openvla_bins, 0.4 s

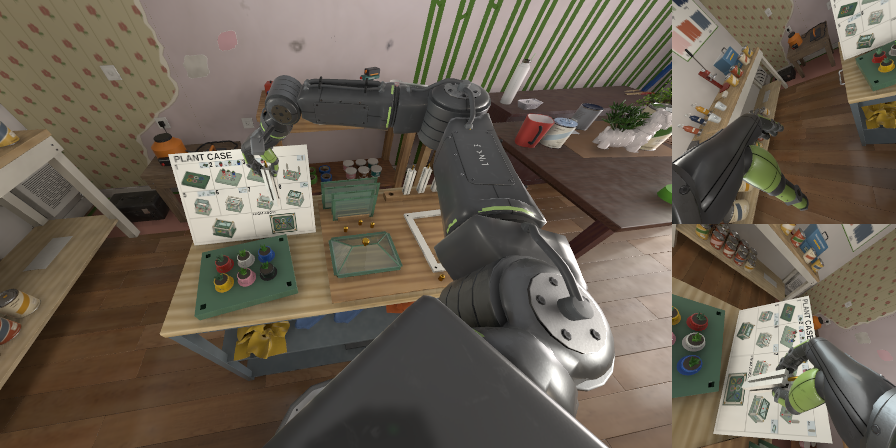R -183 -140 602, 7 52 85, -95 -22 22, 19, tips 15 31 123, 23 64 125, 6 65 125, -10 42 56, -22 42 51. L -493 296 111, 0 67 74, 63 58 -53, 96, tips 15 12 123, 21 -106 124, 4 -106 125, -13 -107 122, -28 -104 102. Base. Head -39 48. Camera 626, 0 -67 -74

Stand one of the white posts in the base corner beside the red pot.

60 165 120 128 95 94 12 128 128 128 128 128 128 128 128 128 128 128 128 128 128 128 128 128 128 128 128 128 255 128 128 128 128 128 128 128 128 128 128 128 128 128 128 128 128 128 128 128 128
